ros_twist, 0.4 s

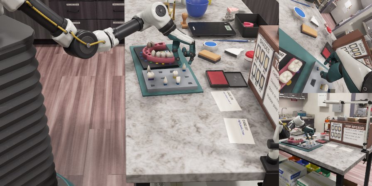R 557 -480 63, -14 -23 -96, 73 -68 6, 13, tips 15 27 124, 15 67 125, 6 44 74, -10 40 66, -22 40 59. Base. Camera -489 -1150 706, 64 55 -54, 66 -75 1

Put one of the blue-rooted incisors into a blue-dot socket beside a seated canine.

twist: {linear: {x: 0.001, y: 0.000, z: -0.032}, angular: {x: 0.00, y: 0.00, z: 0.00}}
gripper: {position: 0.003}
thumb: {thumb_x: 0.000, thumb_y: 0.011, thumb_z: 0.000}
index: {index_x: 0.000, index_y: -0.012, index_z: 0.000}
middle: {middle_x: 0.000, middle_y: 0.000, middle_z: 0.000}
ring: {ring_x: 0.000, ring_y: 0.000, ring_z: 0.000}
little: {little_x: 0.000, little_y: 0.000, little_z: 0.000}
cmd_vel: {linear: {x: 0.000, y: 0.000}, angular: {z: 0.000}}
